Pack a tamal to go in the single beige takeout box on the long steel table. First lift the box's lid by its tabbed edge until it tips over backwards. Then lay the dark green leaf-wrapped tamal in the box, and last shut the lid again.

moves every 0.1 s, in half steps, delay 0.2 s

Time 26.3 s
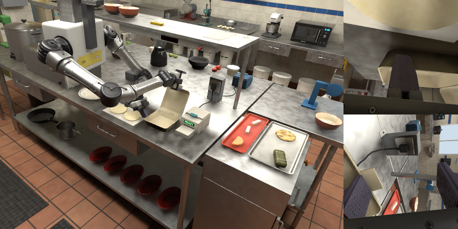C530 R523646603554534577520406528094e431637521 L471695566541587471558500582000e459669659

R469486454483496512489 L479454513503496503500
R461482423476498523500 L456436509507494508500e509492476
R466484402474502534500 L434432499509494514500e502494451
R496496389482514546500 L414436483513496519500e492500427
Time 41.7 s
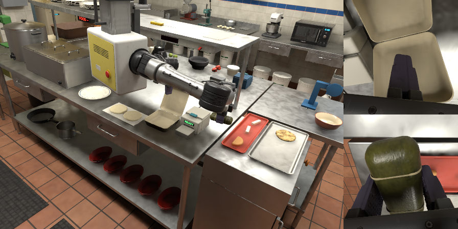C530 R574668528500600500542500591054e543599456 L501658579500600500448500585000e475639651

B482568485
B482568485
B482566486
B481564486
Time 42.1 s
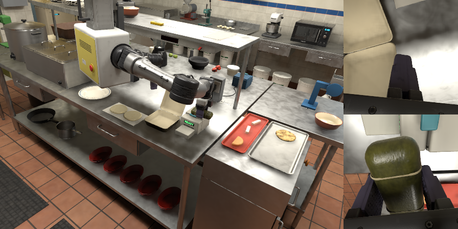C530 R548668539500600500546500589054e514599468 L478658593500600500452500587000e454639666

R501498497 B481562486
B481558487
B482553489
B484547490
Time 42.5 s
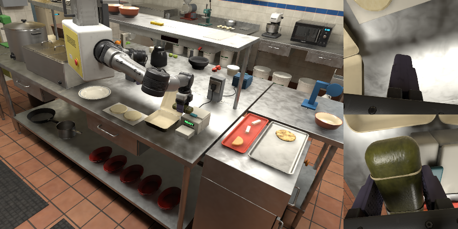C530 R519668552500600500551500586054e479599484 L452658609500600500456500590000e430639685

B486541491
B488534492
B490527494
B493519496
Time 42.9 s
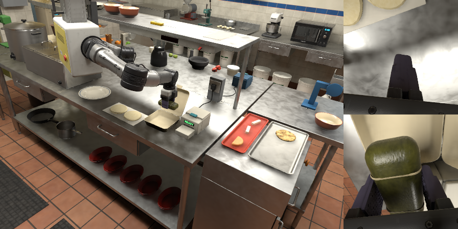C530 R501668560500600500553500585054e460599492 L435658619500600500458500591000e416639695

B496511497
hold
hold
hold
